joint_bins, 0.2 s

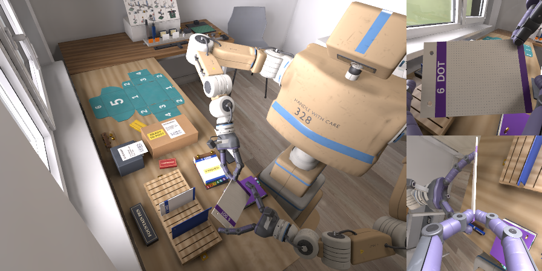R joints 107 47 -104 120 -37 -3 -102, 438 -104 247, 34 63 -70, 6 -76 -65, 0, tips 0 -7 145, 0 5 146. L joints 53 18 -53 73 -42 17 140, 488 -48 191, 16 -97 -21, -96 -20 19, 126, tips 0 90 135, 0 -90 137. Torso joints 427. Base. Camera 861 111 914, -52 -45 -72, -70 71 7

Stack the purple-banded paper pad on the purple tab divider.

128 128 128 128 128 128 128 0 128 128 128 128 128 128 131 119 125 117 128 128 127 255 128 128 128 128 128 128 128 128 128 128
